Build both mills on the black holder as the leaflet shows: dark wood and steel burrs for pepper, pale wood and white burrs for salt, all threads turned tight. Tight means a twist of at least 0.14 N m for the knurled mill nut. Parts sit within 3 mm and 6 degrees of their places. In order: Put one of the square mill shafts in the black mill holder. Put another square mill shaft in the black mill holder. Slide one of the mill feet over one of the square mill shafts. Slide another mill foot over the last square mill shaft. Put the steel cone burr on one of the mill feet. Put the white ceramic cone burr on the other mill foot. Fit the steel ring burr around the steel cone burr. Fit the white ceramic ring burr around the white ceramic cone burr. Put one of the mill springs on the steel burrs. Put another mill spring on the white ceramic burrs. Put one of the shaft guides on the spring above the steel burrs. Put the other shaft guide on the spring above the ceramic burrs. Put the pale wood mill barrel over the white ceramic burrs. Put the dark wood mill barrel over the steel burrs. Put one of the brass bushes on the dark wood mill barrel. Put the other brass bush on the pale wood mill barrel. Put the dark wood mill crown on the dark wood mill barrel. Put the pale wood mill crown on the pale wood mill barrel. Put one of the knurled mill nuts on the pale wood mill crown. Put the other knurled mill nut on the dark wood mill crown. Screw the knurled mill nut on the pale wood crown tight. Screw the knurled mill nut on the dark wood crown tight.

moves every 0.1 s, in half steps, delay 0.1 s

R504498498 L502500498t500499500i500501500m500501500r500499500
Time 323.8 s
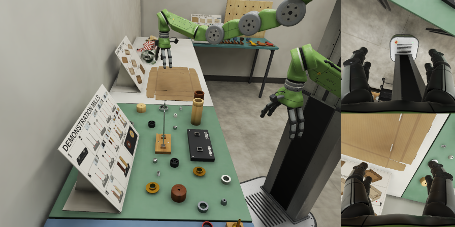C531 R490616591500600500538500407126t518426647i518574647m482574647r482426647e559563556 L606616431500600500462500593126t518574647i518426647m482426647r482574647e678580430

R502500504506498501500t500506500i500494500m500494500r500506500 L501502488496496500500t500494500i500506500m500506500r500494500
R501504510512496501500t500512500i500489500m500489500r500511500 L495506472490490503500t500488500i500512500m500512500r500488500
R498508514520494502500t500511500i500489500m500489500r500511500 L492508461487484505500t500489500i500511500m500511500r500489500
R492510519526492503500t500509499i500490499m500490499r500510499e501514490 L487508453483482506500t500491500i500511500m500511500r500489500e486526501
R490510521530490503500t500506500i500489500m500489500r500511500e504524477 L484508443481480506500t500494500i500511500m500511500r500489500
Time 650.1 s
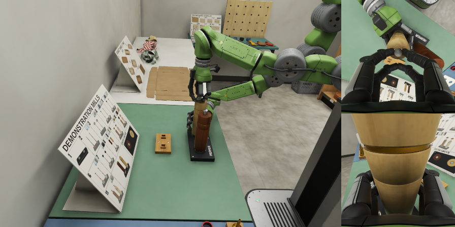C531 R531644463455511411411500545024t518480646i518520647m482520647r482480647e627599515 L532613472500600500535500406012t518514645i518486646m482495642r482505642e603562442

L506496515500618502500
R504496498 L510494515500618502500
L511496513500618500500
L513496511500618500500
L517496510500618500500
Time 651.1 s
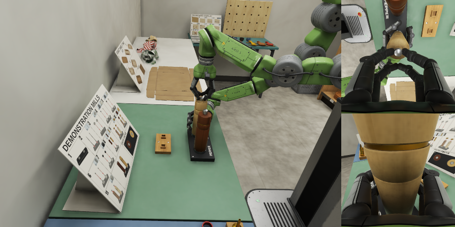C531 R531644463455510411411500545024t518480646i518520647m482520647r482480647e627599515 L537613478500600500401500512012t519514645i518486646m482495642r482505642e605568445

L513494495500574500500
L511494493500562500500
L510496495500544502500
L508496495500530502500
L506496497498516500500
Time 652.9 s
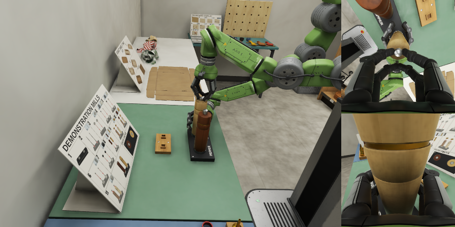C531 R531644463455510411411500545024t518480646i518520647m482520647r482480647e627599515 L538613477500600500410500543012t518514646i518486646m482495642r482505642e606570445

hold
L504494498
hold
Rt500494500i500506500m500506500r500494500 Lt500487494i501519491m500513493r500487493
Rt500489500i500511500m500511500r500489500 Lt500501500i500501500m500501500r500499500
Rt500485500i500516500m500516500r500484500 Li500499500m500499500r500501500
Rt500483500i500518500m500517500r500483500 Lt500501500i500499500m500499500r500501500
Rt500485500i500516500m500516500r500484500 Lt500501499i500499499m500499499r500501499
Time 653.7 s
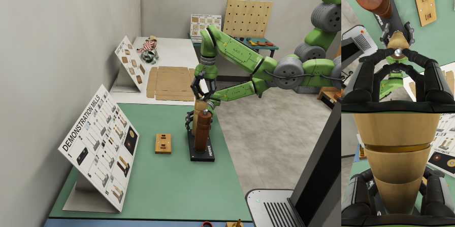C531 R531644463455510411411500545050t518467647i518533647m482533647r482467647e627599515 L538613477500600500410500543018t518517646i518483647m482493643r482507643e606570445

Rt500490500i500511500 Lt500502499i500499499m500498499r500502499
Lt500505500i500495500m500491502r500509502
Lm500489503r500511503
Lm500489503r500510503
Lt500501501m500493502r500507502
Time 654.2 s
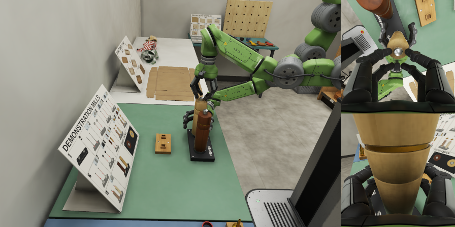C531 R531644463455510411411500545076t518454647i518546647m482546647r482455647e627599515 L538613477500600500410500543027t518521646i518479646m482484645r482516645e606570445

L504488498t500506500i500494500m500490501r500509501
L504468498t500511500i500489500m500487501r500513501
L505450489504488502500t500515500i500485500m500483500r500517500
L507440473511468505500t500516500i500483500m500482500r500518500
Re494498501 L511448453519446506500t500514500i500485500m500485500r500515500e521494455
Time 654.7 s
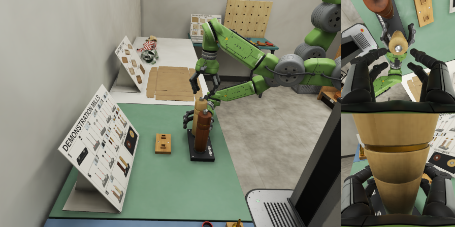C531 R531644463455510411411500545076t518454647i518546647m482546647r482454647e627599515 L538606476499600502407498537054t518535646i518466646m482466646r482534646e606567444

Re494500501 L515466434529426505500t500508500e536508438
L518482426534414500500
L516492428538410498500r500502500
L513492436540412494500
L514492440541414488500
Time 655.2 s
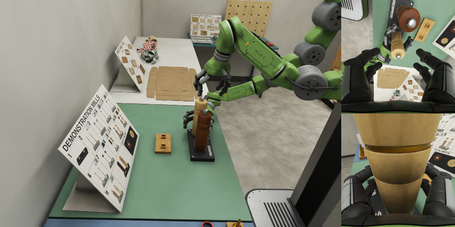C531 R531644463455510411411500545076t518454647i518546647m482546647r482454647e627599515 L541599461486596525406495466076t518546646i518454646m482454646r482546646e616572429

R507496509 L512492444544416483500
R515494529 L512494444548418481500
R527492547 L512494446550422477500
R535490561 L515496448551424472500
R537488566 L513500448553426468500
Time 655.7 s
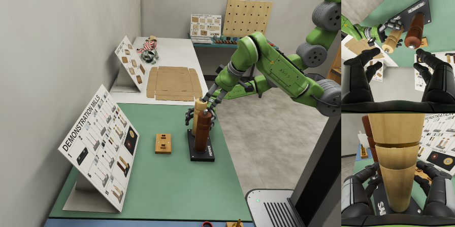C531 R535643470455510411411500545076t518454647i518546647m482546647r482454647e630600516 L543597447473583548456534417076t518546646i518454646m482454646r482546646e628578416

R538488570502500502500 L511508449554430464500
R535480567516496516500 L509514451556434462500
R530466559539490542500 L509522455560438459500
R523448542557484560500t500506500i500495500m500495500r500505500 L510530459562442457500
R514436521566478569500t500511500i500489500m500489500r500511500 L508538463563446453500
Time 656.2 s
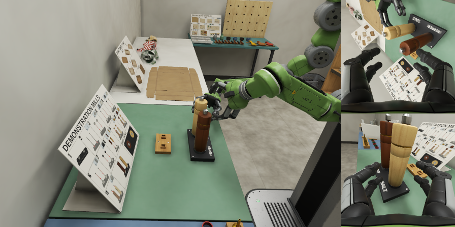C531 R543638487455518412412475540076t518454647i518546647m482546647r482454647e641602520 L545600435463564567524577441076t518546646i518454646m482454646r482546646e640583408

R505432506568474569500t500512500i500488500m500488500r500512500 L507544471563450451500
R500436498566468569500t500512500i500488500m500488500r500512500 L506552479565454447500
R500440498566464567500t500512500i500488500m500488500r500512500 L503556488566458445500
R500442498565460565500t500501499i500497499m500497499r500503499 L501560494566462445500
R502444498563454562500t500506498i500489497m500489497r500511497 L502564500568468442500
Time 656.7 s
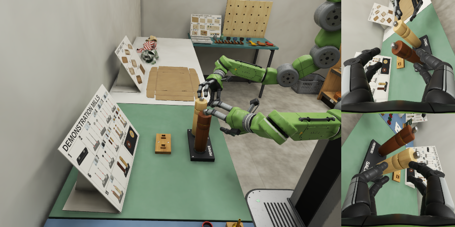C531 R544622488459543420445418484040t518473647i518529647m482529647r482471647e645601519 L546612429456539581574567508076t518546646i518454646m482454646r482546646e646588405

R502446496561450560500t500504500i500495500m500495500r500505500 L502568504570474440500
R499448494560446558500t500504500i500495499m500495499r500505499 L500576504566480443500
R499448490560444556500t500508498i500488497m500488497r500512497e465472494 L498590504559484447500
R500452484558440552500t500499500i500500501m500500501r500500501e463468492 L495592511542490463500
R500454478557436548500t500504499i500494499m500494499r500506499 L490586523520494482500
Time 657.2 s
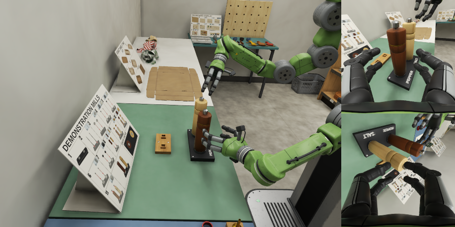C531 R544609487465565432511431429022t518480645i518518644m482517644r482483644e638596518 L545632430452512587588506547076t518546646i518454646m482454646r482546646e642592402

R499458474555432546500t500497502i500505502m500506502r500494502 L482566538504498496500
R499460470555428544500i500504501 L475536549
R500468464553424541500 L472514555
R500474460550422537500 L472502557
R499480456548420531500 L472498557
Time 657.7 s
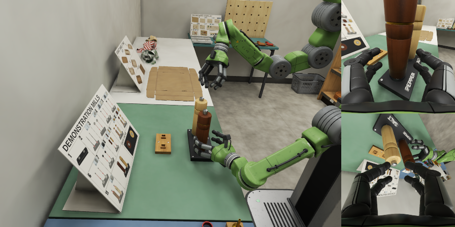C531 R544600480474582449577486438030t518477647i518522646m482523646r482477646e628589513 L539644442452510587587499548076t518546646i518454646m482454646r482546646e632595403

R499486452547418529500 L472498555
R496490448545414525500 L475498551
R496496446543412522500 L478498543
R496498446540412518500e471450453 L487498530e487498507
R498500444538410514500e489466473 L496496515e488494505
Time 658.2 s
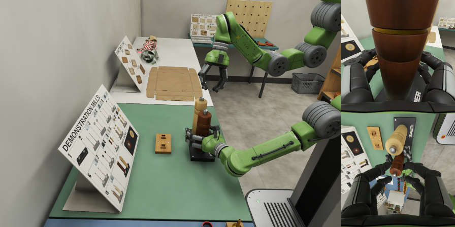C531 R543599467485594470597519512030t518477647i518523646m482523646r482477646e617581502 L532644455452510587587500549076t518546646i518454646m482454646r482546646e626595408

R500500440535408510500 Le492494501
R499502436535406504500
R497504432532408501500
R497510430528410497500
R498520440520430496500
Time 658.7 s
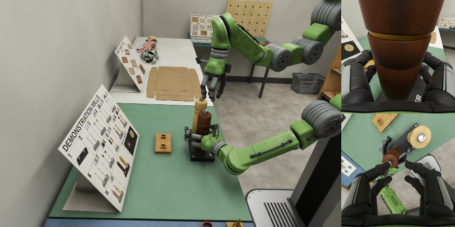C531 R542600451497600493552508585030t518477647i518523646m482523646r482477646e609570487 L531644456452510587587500549076t518546646i518454646m482454646r482546646e626594408

R500528464510460497500
R505528487502484500500
hold
R505502506498500502500
R502498504
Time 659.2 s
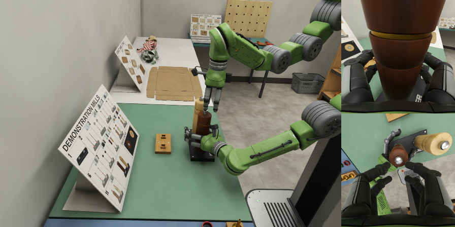C531 R541606444500600500527500596030t518477647i518523646m482523646r482477646e606569479 L531644456452510587587500549076t518546646i518454646m482454646r482546646e626594408

hold
hold
hold
L502498502
R505498506 L502500504
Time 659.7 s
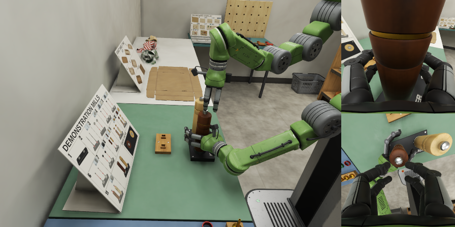C531 R541606444500600500527500596030t518477647i518523646m482523646r482477646e606569479 L531644455452510587587500549076t518546646i518454646m482454646r482546646e626594408

L501500506
hold
L502498502
hold
Rt500502500i500498500m500498500r500502500 Lt500497500i500503500m500502500r500498500
R504504502500496500500t500504499i500496499m500495499r500505499 Lt500492500i500508500m500508500r500492500
R504512502500492500500t500502500i500499500m500499500r500501500 L504498500t500488500i500512500m500512500r500488500
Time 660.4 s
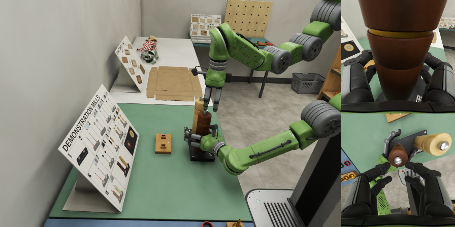C531 R541606444500600500527500596029t518477647i518522646m482523646r482477646e606569479 L531644456452510587587500549075t518545646i518454646m482454646r482546646e625594409

R502518504500488500500 Lt500488500i500512500m500512500r500488500
R502520504500486500500m500501501r500499501 L502498500t500488500i500512500m500512500r500488500
R503518506500486500500 Lt500488500i500512500m500512500r500488500
R505516506500486500500 Lt500490500i500512500m500512500r500488500
R504510504500488502500 Lt500497499i500505499m500505499r500495499
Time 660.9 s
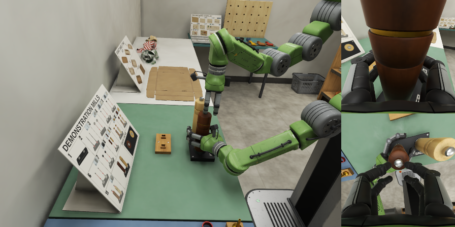C531 R541611445500600500517500599026t518479647i518521646m482521647r482479647e606572479 L531644456452510587587500549039t518526646i518471646m482471647r482529647e625594408

R504506504500492500500 Lt500499500i500501500m500501500r500499500
R504500504500496500500 Li500501500m500501500r500499500
Lt500493499i500509498m500510498r500490498
R502498502 Lt500499500i500501500m500501500r500499500
Lt500498500i500503500m500503500r500497500
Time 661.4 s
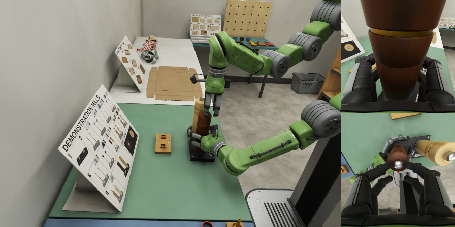C531 R542612445500600500511500599026t518479647i518521646m482521647r482479647e607574480 L531644456452510587587500549025t518521646i518479646m482479646r482521646e625594408

Lt500501501i500498501m500498501r500502501
R504498502500506500500
R504498500500514500500t500502500i500499501m500497500r500503500
R502498500498512500500t500505500i500496501m500494500r500506500
Rt500505500i500495500m500494500
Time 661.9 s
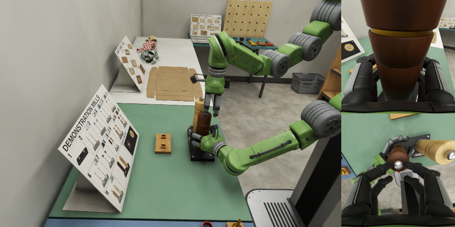C531 R541612445500600500515500599026t518480647i518521647m482521647r482479647e607573479 L531644456452510587587500549024t518520647i518480646m482480646r482519646e625594408

Rt500505500i500494500m500494500r500506500
Rt500502500i500497499m500497499r500503499
Rt500504498i500492497m500493497r500507497
Rt500508496i500487494m500489495r500511495
Rt500509496i500486494m500489495r500511495
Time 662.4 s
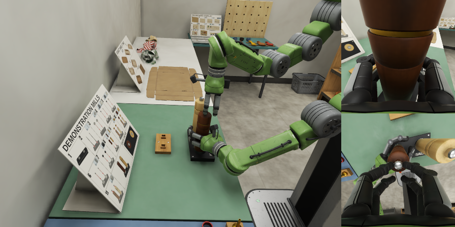C531 R541612445500600499517501598016t518485647i518517647m482512646r482488646e606573480 L531644456452510587587500549024t518520647i518480646m482480646r482520646e625594408

R504496502500504502500t500509497i500486495
R504496498500522502500m500495498r500505498
R501498494500546500500
R497498490500578500500
R495498488500604500500
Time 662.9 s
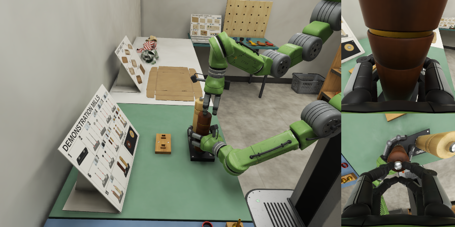C531 R541613444500600500533500594014t518485646i518515646m482506643r482494643e607573479 L531644456452510587587500549024t518520647i518480646m482480646r482520646e625594408

R491498489500618500500
R487500493500624500500
R485498496500624500500
R486498499500622500500e488476497
R484498504498622502500e486482499
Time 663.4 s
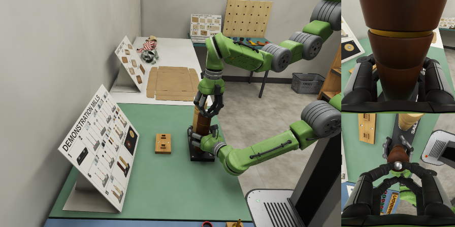C531 R538613441500600500598500519014t518485646i518515646m482506643r482494643e604566477 L531644456452510587587500549024t518520647i518480646m482480646r482520646e625594408

R485498510498624502500e486484503
R487498511500622500500
R490498515500622500500
R494498519498622500500
R496498521498624500500
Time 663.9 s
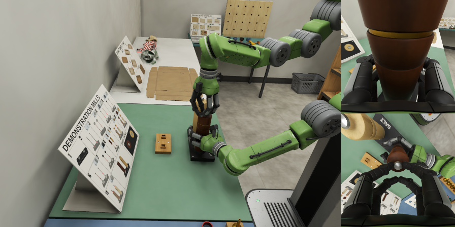C531 R533613443500600500561500421014t518485646i518515646m482506643r482494643e602561478 L531644456452510587587500549024t518520647i518480646m482480646r482520646e625594408

R500498520500622500500
R504498522500622500500
R510498521498624500500
R512498519498624500500e507498511
R516498516500622500500
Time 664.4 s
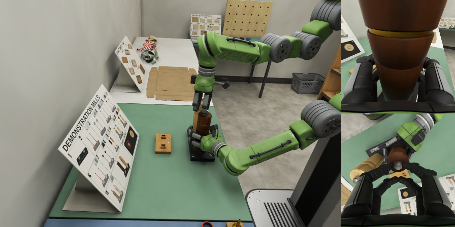C531 R533613448499600500455499411014t518485646i518515646m482506643r482494643e603558481 L531644456452510587587500549024t518520647i518480646m482480646r482520646e625594408

R517498512500622498500
R521498508500622498500
R523498504500624500500e513500505
R522498500500624500500e512512503
R520498498500622500500e510510501
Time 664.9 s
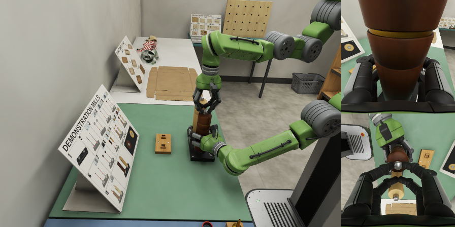C531 R537613450500600500400500501014t518485646i518515646m482506643r482494643e607557483 L531644456452510587587500549024t518520647i518480646m482480646r482520646e625594408

R517498494500622500500e508504497
R517498490500622500500e506500495
R514498484498622500500e503500494
R510498485498618500500e501494492
R507498489500580500500
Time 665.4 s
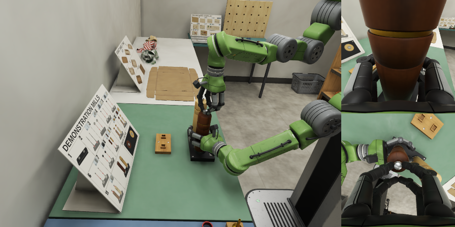C531 R541613447500600500456500590014t518485646i518515646m482506643r482494643e610558483 L531644456452510587587500549024t518520647i518480646m482480646r482520646e625593408

R504498498500532500500
R502498502500506500500
hold
Rt500508497i500490497m500496499r500504499
Rt500503499i500496499m500498500r500502500
Rt500499500i500501500m500501500r500499500
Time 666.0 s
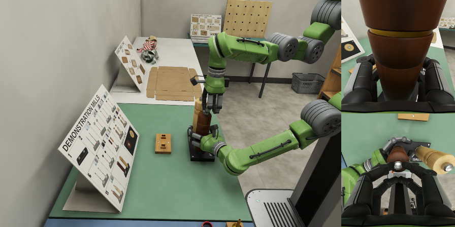C531 R541613446500600500490500599015t518485647i518516647m482507644r482493644e610557482 L531644456452510587587500549024t518520647i518480646m482480646r482520646e625593408

hold
Rt500498500i500501500m500502500r500498500
Rt500498500i500502500m500503500r500497500
Rt500495500i500505500m500507501r500493501
Rm500510502r500491502
Ri500503500m500509502r500491502
Rm500507502r500493502
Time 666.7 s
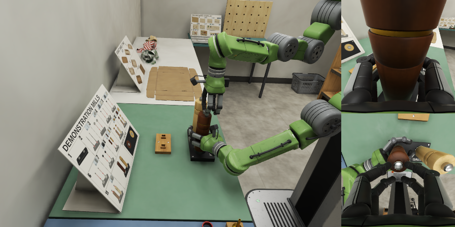C531 R541613446500600500490500599027t518479647i518522647m482515645r482485645e610557482 L531644456452510587587500549024t518520647i518480646m482480646r482520646e625593408

R502498502500494500500
R501498508500456500500
R500496516500410500500m500502500r500498500
R496496519500384500500
R492496517500378500500m500501500e487520505
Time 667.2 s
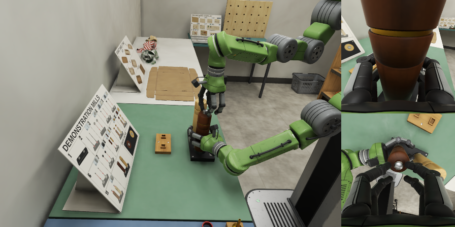C531 R541613448500600500449500586028t518479647i518522647m482521647r482479647e610558482 L531644455452510587587500549024t518520647i518480646m482480646r482520646e625593408

R487498513500376500500e482522502 Le500504500
R485498510500376500500
R483496506500378500500
R484498502500378500500
R486498498500378502500
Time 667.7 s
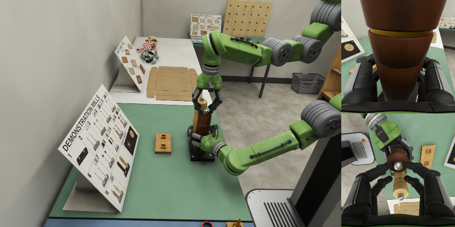C531 R536612450500600500400500493028t518479647i518522647m482522647r482478646e606563483 L531644456452510587587500549024t518520647i518480646m482480646r482520646e625594408

R487498493500378502500
R489500491500378500500
R491498487500376500500
R494498485500378500500
R500498484500378500500
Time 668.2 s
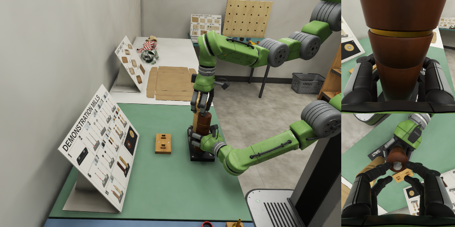C531 R533612447500600500463500407028t518479647i518522647m482522647r482478646e602563481 L531644456452510587587500549024t518520647i518480646m482480646r482520646e625594408

R504498483498378502500
R508498483498378502500
R510498485500376500500
R515498488500376500500
R517498490500378500500
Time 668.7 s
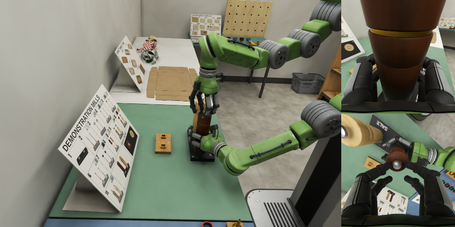C531 R533612442500600500567500426028t518479647i518522647m482522647r482478646e601564478 L531644456452510587587500549024t518520647i518480646m482480646r482520646e625594408

R519498494500378502500
R522498498500378502500
R525500503500378500500
R523498506500378500500
R519498510500378500500
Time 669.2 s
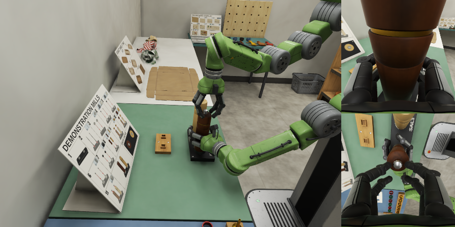C531 R538612441500600500596500527028t518479647i518522647m482522647r482478646e604569477 L531644455452510587587500549024t518520647i518480646m482480646r482520646e625594408

R518498514500378500500
R514498517500384500500t500502500i500497500m500498500r500502500
R509498513500422500500t500505500i500494500m500495500r500505500
R505498508502468500500t500505500
Rt500505500i500494500m500495500r500505500
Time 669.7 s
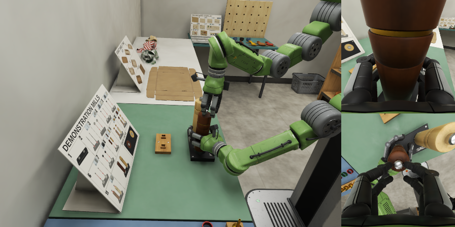C531 R541612444500600499539501592021t518482647i518519647m482519647r482481646e606574479 L531644456452510587587500549024t518520647i518480646m482480646r482520646e625594408

R504498502500500500500t500505500i500495500m500495500r500505500
Rt500501500i500498499m500499500r500501500
Rt500504498i500492497m500495498r500504498
Rt500507496i500487494m500491496r500508496
R502498502500504500500t500510496i500485494m500489495r500511495
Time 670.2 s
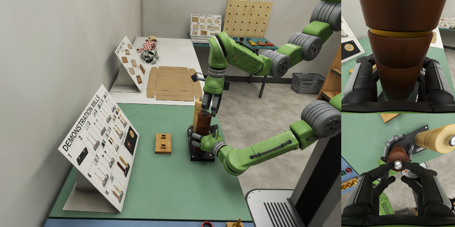C531 R541612444500600500538500592016t518484647i518516647m482513646r482487645e606574479 L531644456452510587587500549024t518520647i518480646m482480646r482520646e625594408

R500498498500522500500r500508497
R499498494500546500500
R497498492500578500500m500497499
R493498491500604500500
R489498491500618500500
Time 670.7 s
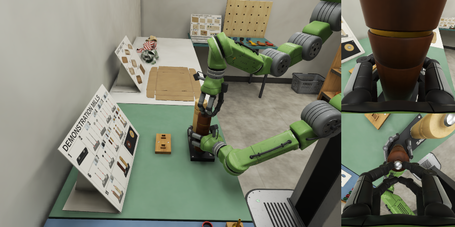C531 R540613442500600500573500569015t518485646i518516646m482506643r482493643e605572478 L531644456452510587587500549024t518520647i518480646m482480646r482520646e625594408

R485498496500622502500
R484498500500622502500
R485498506498624500500
R485498508498624500500
R487498511500624500500
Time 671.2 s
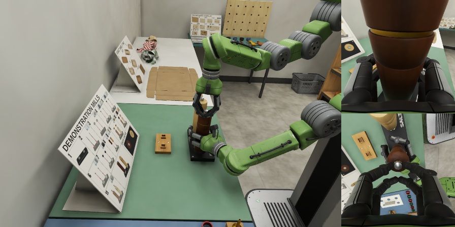C531 R535613441500600500594500465015t518485646i518515646m482506643r482493643e603565477 L531644455452510587587500549024t518520647i518480646m482480646r482520646e625594408

R490498515500622500500
R492498519500622500500
R496498521500622500500
R500498520500624500500
R506498519500624502500
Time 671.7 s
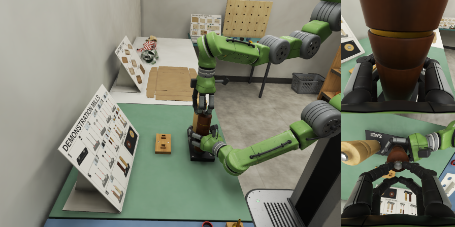C531 R532613445500600500510500401015t518485646i518515646m482506643r482493643e601559479 L531644456452510587587500549024t518520647i518480646m482480646r482520646e625594408

R510498519498622502500
R512498519498622500500
R514498517500622498500
R518498514500622498500
R521498510500622500500
